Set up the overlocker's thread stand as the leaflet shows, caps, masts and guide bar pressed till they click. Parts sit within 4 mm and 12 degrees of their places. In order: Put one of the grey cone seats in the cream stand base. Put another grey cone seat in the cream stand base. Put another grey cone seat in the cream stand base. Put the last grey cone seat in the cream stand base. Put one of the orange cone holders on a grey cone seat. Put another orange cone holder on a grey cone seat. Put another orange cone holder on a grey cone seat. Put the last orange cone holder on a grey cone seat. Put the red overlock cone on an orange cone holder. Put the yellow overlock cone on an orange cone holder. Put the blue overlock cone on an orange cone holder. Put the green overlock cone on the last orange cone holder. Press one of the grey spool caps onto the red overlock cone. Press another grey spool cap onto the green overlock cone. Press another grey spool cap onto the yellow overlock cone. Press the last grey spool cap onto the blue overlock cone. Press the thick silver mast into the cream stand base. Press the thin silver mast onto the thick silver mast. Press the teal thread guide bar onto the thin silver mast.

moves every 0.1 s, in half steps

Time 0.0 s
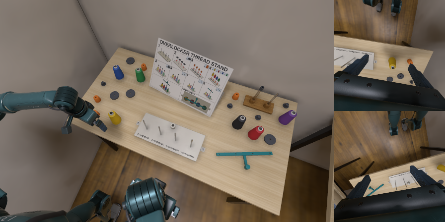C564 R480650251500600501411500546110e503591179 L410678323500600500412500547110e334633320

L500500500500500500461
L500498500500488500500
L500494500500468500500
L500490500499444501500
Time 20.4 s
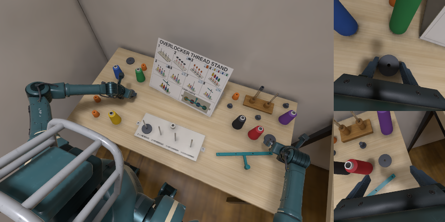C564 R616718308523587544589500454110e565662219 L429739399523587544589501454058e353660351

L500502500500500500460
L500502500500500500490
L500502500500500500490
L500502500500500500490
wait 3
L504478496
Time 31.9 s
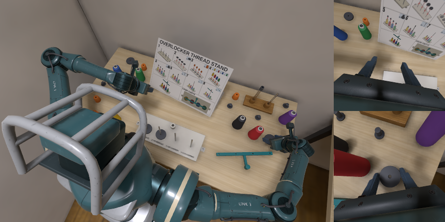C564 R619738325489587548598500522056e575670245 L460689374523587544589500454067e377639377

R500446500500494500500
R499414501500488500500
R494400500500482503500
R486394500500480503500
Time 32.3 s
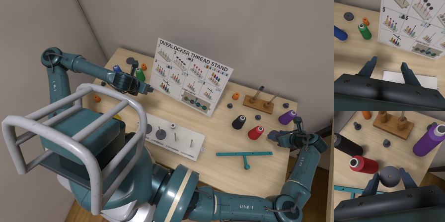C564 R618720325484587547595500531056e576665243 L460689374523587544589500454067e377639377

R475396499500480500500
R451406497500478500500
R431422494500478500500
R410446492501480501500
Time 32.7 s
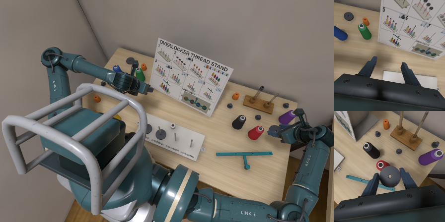C564 R609703324479587545590500544056e576660238 L460689374523587544589500454067e377639377

R398468492500480503500
R390484491500478503500
R387490491500478503500
R386496490500478503500
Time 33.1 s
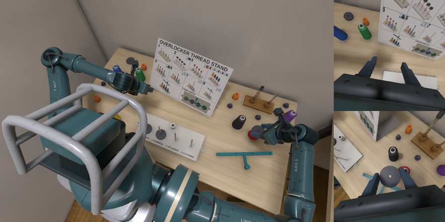C564 R584698321471587540582500558056e574657229 L460689374523587544589500454067e377639377

R387496491500480503500
R387496491501480501500
R386496490501478501500
R386496490500478503500
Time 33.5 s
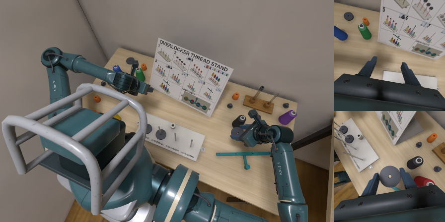C564 R561697319466587536572500570056e573656225 L460689374523587544589500454067e377639377

R389496490499478501500
R390496491499480501500
R390496491501480501500
R389496490501478501500e509502524
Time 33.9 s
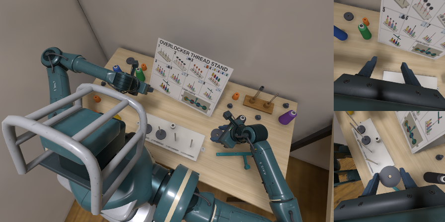C564 R541697317461587531562500578056e573656226 L460689374523587544589500454067e377639377

R390494488500478503500
R394496490499480501500
R401502492499482501500
R428512494501486501500
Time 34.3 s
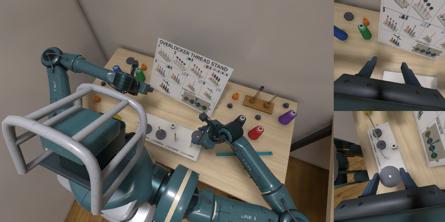C564 R519697315457587525551501586056e576658235 L460689374523587544589500454067e377639377

R455520496501490501500
R480520497
R493514498500498500500
hold
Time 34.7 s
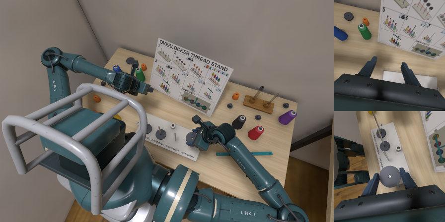C564 R513700315456587523546500589056e576660238 L460689374523587544589500454067e377639377

hold
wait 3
R503504500
R503508500
R501516499
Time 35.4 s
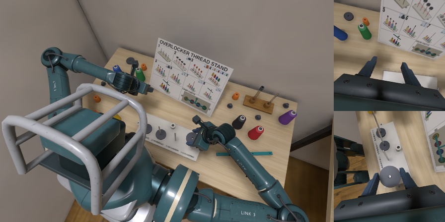C564 R513701315456587523546500589056e576660238 L460689374523587544589500454067e377639377

R500524497
R499538499
R500552500
R500572500
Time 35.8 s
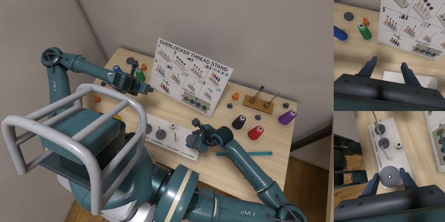C564 R513709314456587523546500589056e576662237 L460689374523587544589500454067e377639377

R500590500
R500598500
R500594497e497522508
R500574497
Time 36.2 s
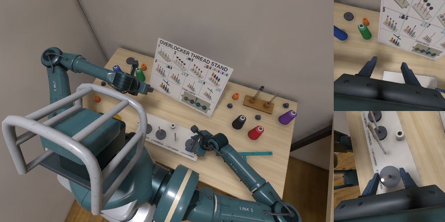C564 R513728314455587523546500589056e575668238 L460689374523587544589500454067e377639377

R500550500
R500528500
R499512499500500500511
hold
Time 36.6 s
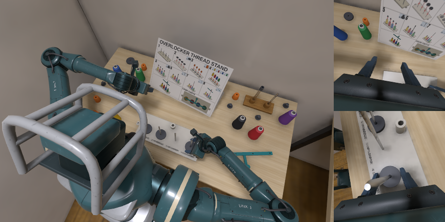C564 R513735314456587523546500589062e575670239 L460689374523587544589500454067e377639377

R500500500
hold
hold
hold
R500470500 L496500525500500500504
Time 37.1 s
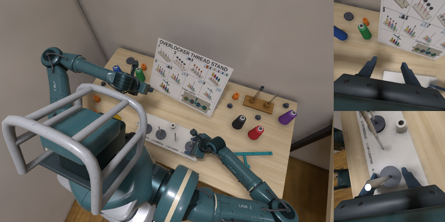C564 R513735314456587523546500589067e575670239 L460689374523587544589500453068e377639377

R501440501 L493502554
R500416508500510500500 L488518583
R498408516500522500500 L486536599
R496408531500540500500 L484546609
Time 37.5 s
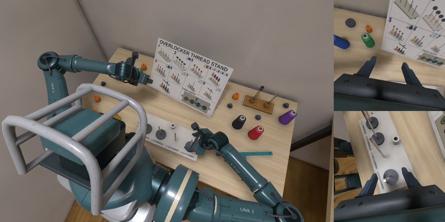C564 R513717316459587528556500583067e575665237 L458694392523587544589500454071e371643375

R496418545499552499500 L484546606
R501424554500560500500 L482546606e489518497
R516426551500562500500 L477548607
R539428535500564500500 L473546605
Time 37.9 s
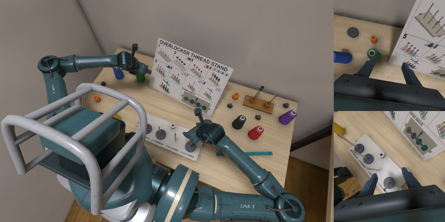C564 R515701326474587543585500552067e577663245 L454703414523587544589500454071e368648375

R559432516500564500500 L466548601
R572438501500562500500 L459546599
R576440496500562500500 L451546596
R575438503500562500500 L444546595
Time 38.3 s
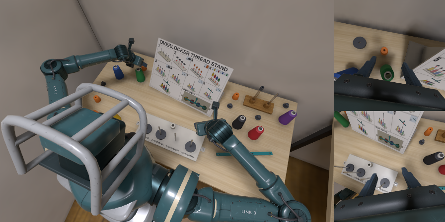C564 R529688327495587550600500510067e577658242 L445713435523587544589500454071e367653375

R568442513500562500500e502476520 L440546590
R553470527499562499500 L437546587e504516502
R537504534499560499500 L437546587
R521532525500552500500 L438544586
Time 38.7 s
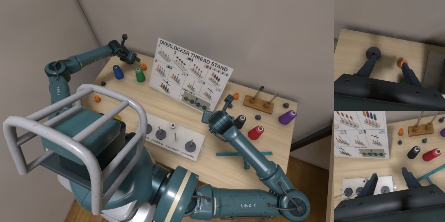C564 R539683331514587548596500472067e577655249 L433722451523587544589500454071e368657375

R510542510501540499500 L443544576
R503532500501522499500 L457544554
L476542533
L493530515
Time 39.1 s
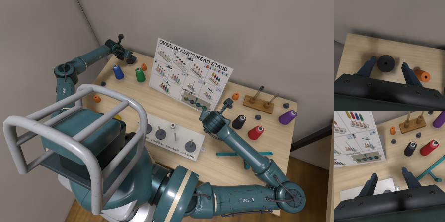C564 R540689333523586545589500454067e577658254 L424732464523587544589500454071e374663377

R500500500500500500500 L497514506
L501504501
L501502499
hold
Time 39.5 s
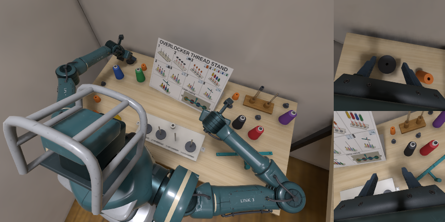C564 R540689333523586545589500454067e577658254 L424733464523587544589500454071e375664377

hold
hold
L499514501
L497528503
L497534503
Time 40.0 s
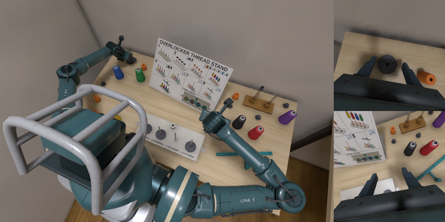C564 R540689333523586545589500454067e577658254 L424736464523587544589500454071e376666377

L499524501501500501460
L500514500501500501460
L500506500500500500460
L500502500500500500460
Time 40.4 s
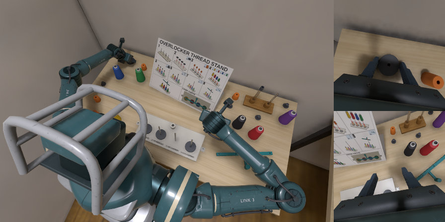C564 R540689333523586545589500454067e577658254 L424739464523587545589500454058e377667377

L500502500500500500490
L500502500500502500490
L500502500500500500490
hold
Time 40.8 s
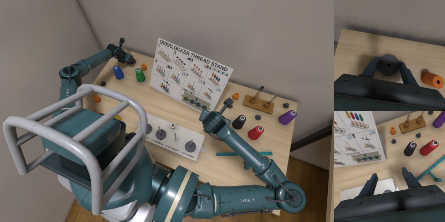C564 R540689333523586545589500454067e577658254 L424739464523586545589500453058e377667377

hold
hold
L500474500
L501442499
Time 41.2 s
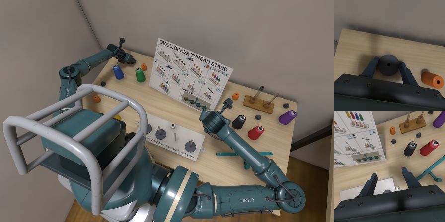C564 R540689333523586545589500454067e577658254 L424738464523587544589500454058e376667377

L507408490
L513398473
L524404453
L534420434e461452488
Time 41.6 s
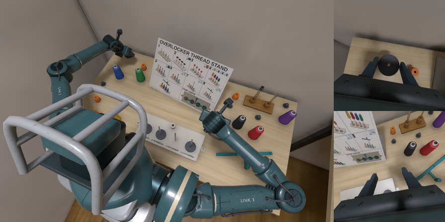C564 R540689333523586545589500454067e577658254 L426718459523586545589501454058e368657375

L545446416
L549466404
L552482398497502500500
L555488395
